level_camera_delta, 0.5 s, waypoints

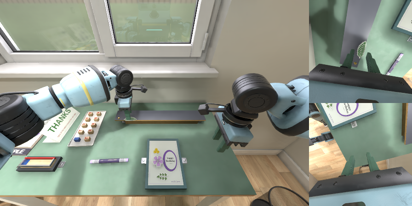R 220 358 215, 0 100 0, 9 0 100, 36. L -128 411 405, 0 100 0, 7 0 -100, 36. Base. Camera 500, 0 64 77, 100 0 0

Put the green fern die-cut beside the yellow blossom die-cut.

R502500501500500500500 L501526497506500501500 B500500500
